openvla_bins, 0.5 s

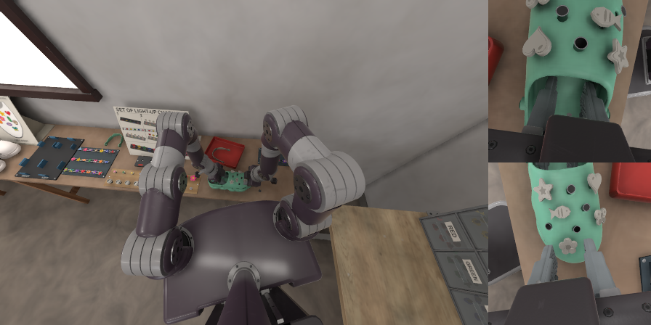R 14 88 844, -35 25 90, 8 -95 29, 34. L -106 98 909, 42 47 78, -8 87 -48, 30. Base. Head -13 61. Camera 892, 0 -49 -87

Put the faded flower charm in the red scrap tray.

123 135 145 128 127 126 94 128 128 128 128 128 128 82 128 128 128 128 128
